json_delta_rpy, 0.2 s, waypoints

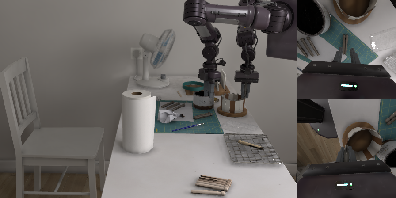R 259 -14 93, 1 0 -100, 87 50 1, 12. L 373 151 116, 0 0 -100, -94 35 0, 25. Base. Camera -503 1811 687, 57 -76 -31, -80 -60 0

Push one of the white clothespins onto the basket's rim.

{"right": {"position": {"x": -0.8, "y": -1.7, "z": -9.8}, "rotation": {"roll": -0.3, "pitch": 0.3, "yaw": 0.0}, "grip": 0.00}, "left": {"position": {"x": 0.1, "y": 0.0, "z": 0.6}}, "base": {"forward": 0.2, "left": -0.1, "turn_left": 0.0}}
